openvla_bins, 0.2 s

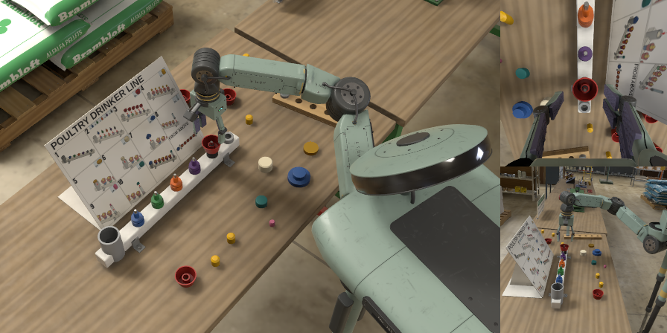R -109 -97 1801, 0 61 80, -78 -50 38, 67. Base. Camera 1528, 0 -61 -79

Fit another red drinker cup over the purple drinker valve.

128 128 128 128 128 128 143 136 120 128
